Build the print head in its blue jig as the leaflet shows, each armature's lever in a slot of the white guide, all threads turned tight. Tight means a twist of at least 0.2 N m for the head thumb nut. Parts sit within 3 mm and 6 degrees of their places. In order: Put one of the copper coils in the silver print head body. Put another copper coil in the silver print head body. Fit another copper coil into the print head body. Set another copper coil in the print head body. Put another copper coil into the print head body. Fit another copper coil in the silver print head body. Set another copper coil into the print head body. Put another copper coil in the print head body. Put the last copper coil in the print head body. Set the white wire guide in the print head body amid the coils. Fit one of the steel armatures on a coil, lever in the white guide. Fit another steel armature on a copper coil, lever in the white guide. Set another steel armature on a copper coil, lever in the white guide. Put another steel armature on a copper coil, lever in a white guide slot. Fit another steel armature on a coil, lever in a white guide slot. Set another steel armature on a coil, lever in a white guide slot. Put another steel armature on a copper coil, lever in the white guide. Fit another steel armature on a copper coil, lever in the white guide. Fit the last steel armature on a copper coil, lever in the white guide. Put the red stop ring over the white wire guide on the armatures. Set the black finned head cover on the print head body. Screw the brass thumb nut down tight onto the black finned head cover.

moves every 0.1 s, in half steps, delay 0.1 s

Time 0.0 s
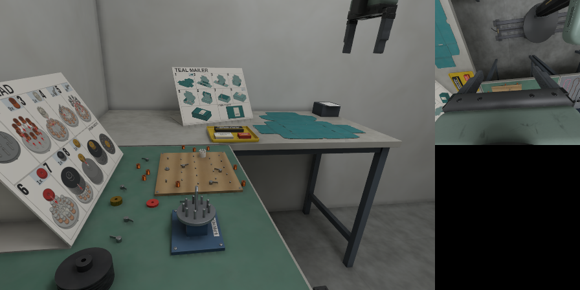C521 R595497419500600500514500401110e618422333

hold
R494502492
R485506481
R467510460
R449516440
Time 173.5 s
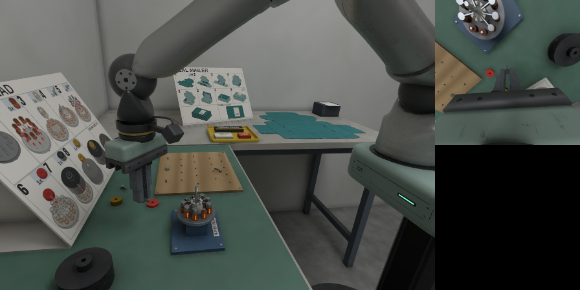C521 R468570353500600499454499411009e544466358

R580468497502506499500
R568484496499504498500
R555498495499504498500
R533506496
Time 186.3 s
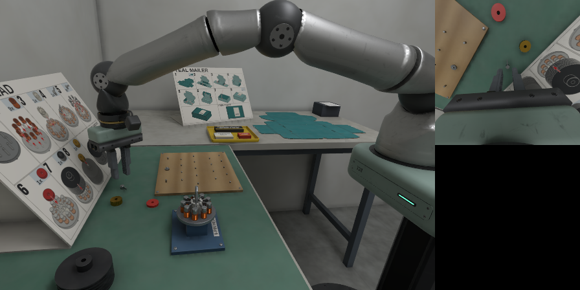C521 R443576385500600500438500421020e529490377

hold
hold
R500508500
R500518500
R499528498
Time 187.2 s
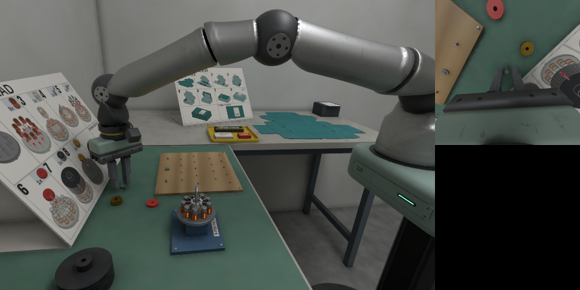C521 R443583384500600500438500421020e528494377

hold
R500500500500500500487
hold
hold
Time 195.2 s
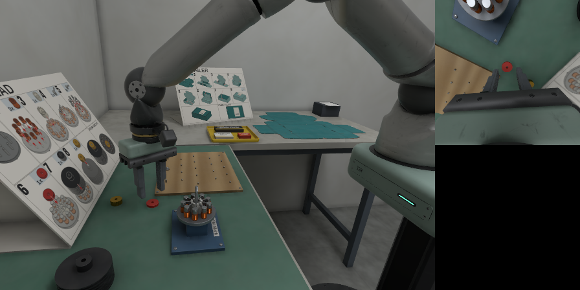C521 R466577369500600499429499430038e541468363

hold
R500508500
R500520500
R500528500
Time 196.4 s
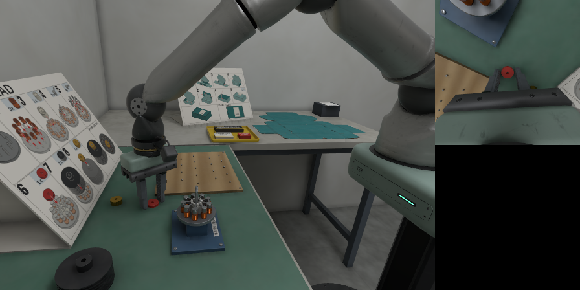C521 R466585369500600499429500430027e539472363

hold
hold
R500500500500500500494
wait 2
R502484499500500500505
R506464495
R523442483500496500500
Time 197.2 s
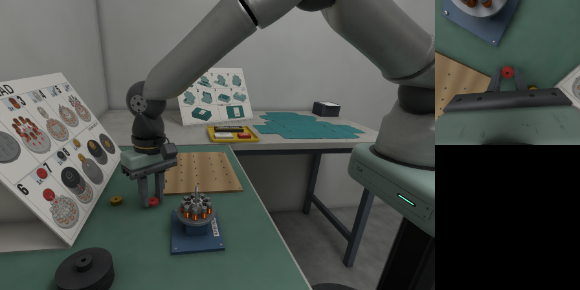C521 R467582369500600499429499430027e539471363

R542430471502492499500e547438479
R555426460502490499500e557432475
R560430453499488498500e561434479
R565436454499486498500
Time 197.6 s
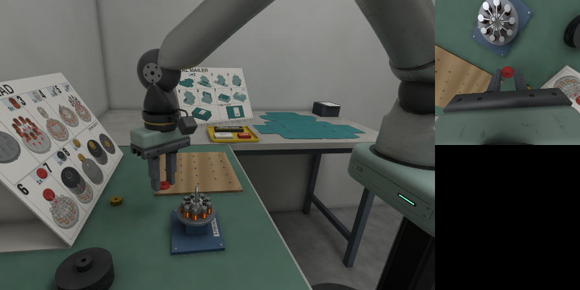C521 R476567361500600500434500425027e549458359

R567444453500486500500
R562460453500488500500
R553480461501490497500
R531500477
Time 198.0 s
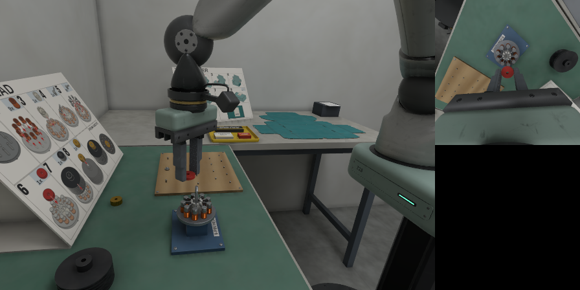C521 R490556351499600500441499419027e563445356

R513512490500498500500
R503512497
R501506497
hold
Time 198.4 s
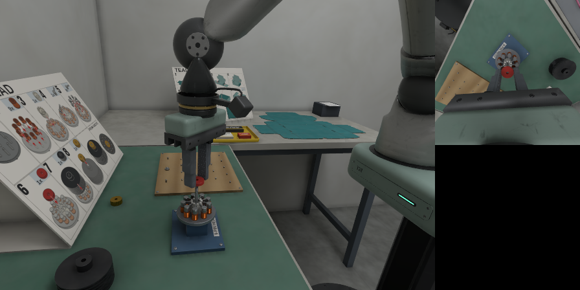C521 R493558349500600500443500418027e565444355

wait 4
R500502500
R500504500
R500506500
R500508500
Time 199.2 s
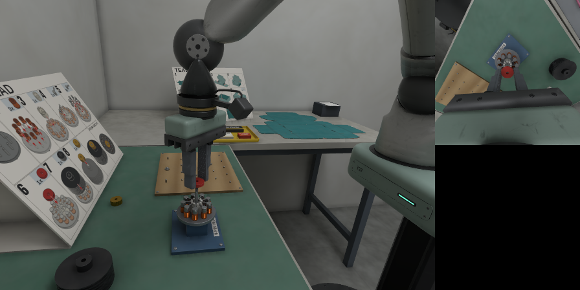C521 R493559349500600500443500418027e565444355

R500508500
R500508500
hold
hold
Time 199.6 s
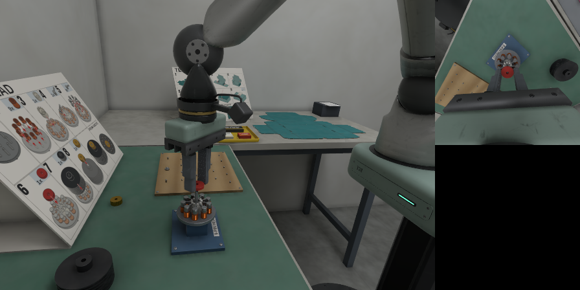C521 R493560349500600500443500418027e564445354

hold
R500508500
R500516500
R500524500
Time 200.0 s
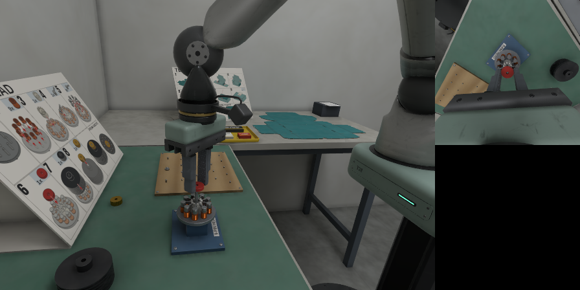C521 R493561349500600500443500418027e564445354

R500528500
R500524500
R500516500500500500510
R500506500500500500506
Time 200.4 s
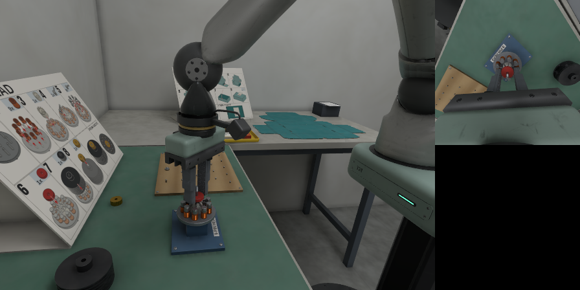C521 R493567349500600500443500418027e561448353

R500502500
hold
hold
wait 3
R500484500
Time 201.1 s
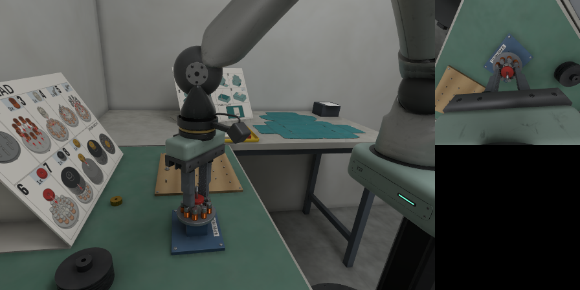C521 R493567349500600500443500418033e561448353

R497464497
R479448483
R456446465
R435468448
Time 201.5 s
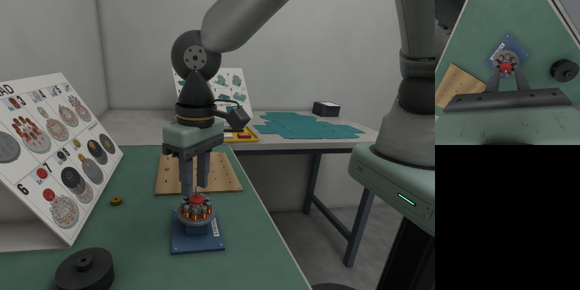C521 R491560347500600500443500418033e563446354

R423492436
R420510433
R420520433
R421528435
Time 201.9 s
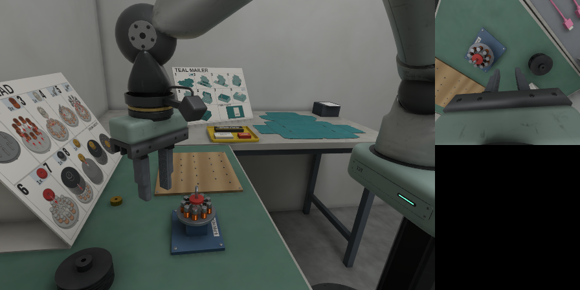C521 R475557334500600500443500418033e555457348

R424534438
R437536447
R449536459
R470530476
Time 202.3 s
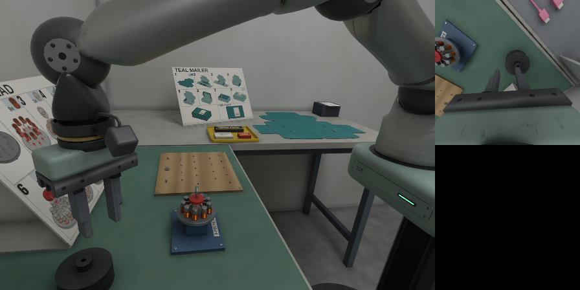C521 R459564321501600500443501418033e543479344

R487522490
R494510496
R497504497
hold
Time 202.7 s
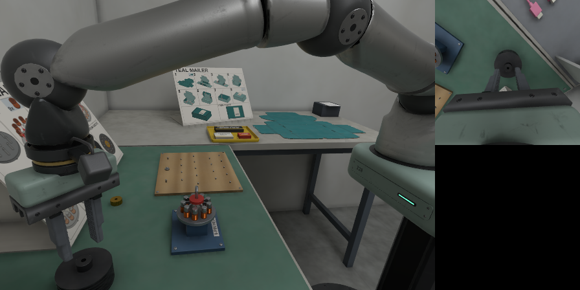C521 R455569317500600500443500418033e539489344

hold
hold
R500512500
R500522500
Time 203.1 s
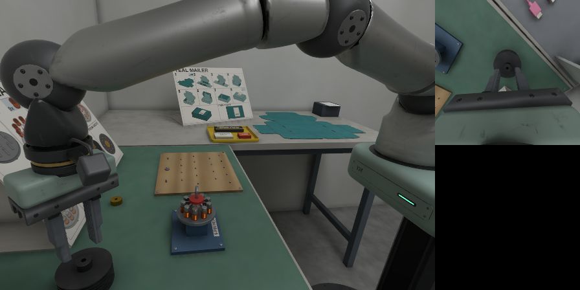C521 R455569317500600500443500418033e539489344

R497530499
R500530500
R500524500
R500514500
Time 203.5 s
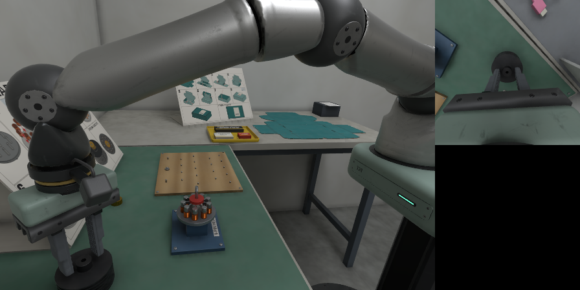C521 R455575317500600500443500418033e538492344

hold
R500502500
R500500500500500500483
hold
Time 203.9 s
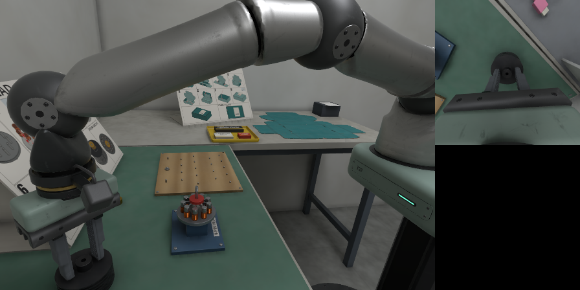C521 R455576317500600500443500418033e538493344

hold
hold
R500500500500500500494
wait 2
R503482501500500500505
R509462505
R528444523
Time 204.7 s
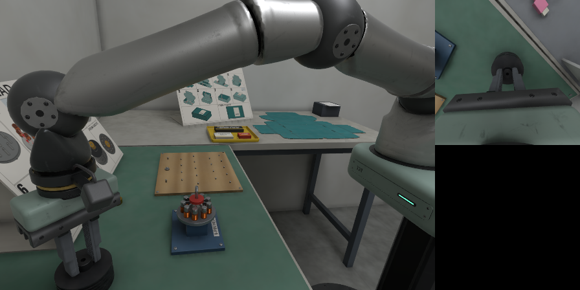C521 R455575317500600500443500418021e538492344

R549434542
R563428553
R567434558
R571442560e561404519
